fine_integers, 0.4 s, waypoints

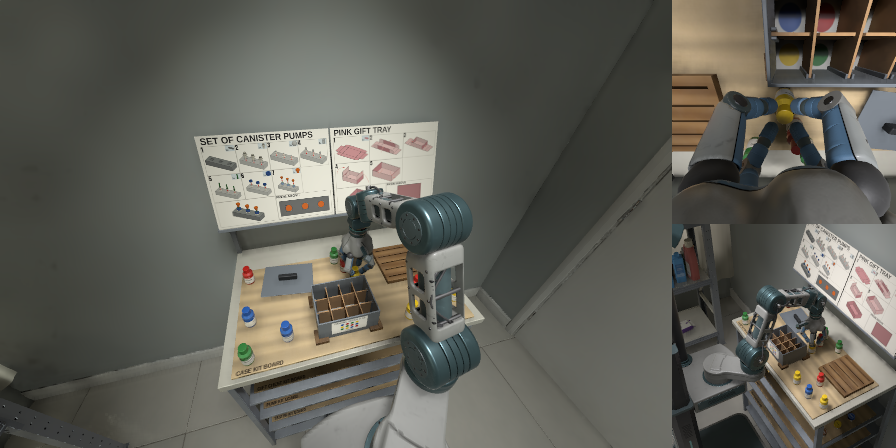R 554 -51 91, 0 0 -100, 70 72 0, 31, tips 0 -25 158, 25 0 157, 0 25 157, -25 0 158. Base. Camera 25 144 704, 78 -18 -60, -22 -97 0
55417,-5113,9112,-11802,-29096,49,3087,0,-2494,15787,2495,0,15726,0,2493,15738,-2482,0,15775,0,0,0

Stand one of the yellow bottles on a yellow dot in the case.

55351,-5109,8972,-11805,-29103,45,2950,0,-2199,15786,2254,0,15724,0,2251,15736,-2190,0,15773,2,1,4
